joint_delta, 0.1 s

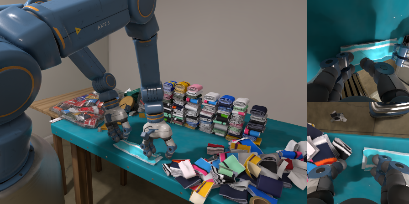R joints -5 62 -16 93 -37 31 -55, 500 -231 806, -2 -21 -98, 8 97 -21, 51, tips 0 -35 116, 16 38 118, -15 39 118. L joints -7 73 1 79 8 30 86, 523 -47 806, -3 -42 -91, -8 -90 42, 11, tips 0 16 116, 15 -17 119, -15 -17 119. Torso joints 224. Camera -112 -516 1231, 83 44 -33, 48 -88 5

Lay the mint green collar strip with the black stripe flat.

R554443534502522525450505t500495500i499500500m500499500 L500449487555515464523498t500500500i500502499m500501499
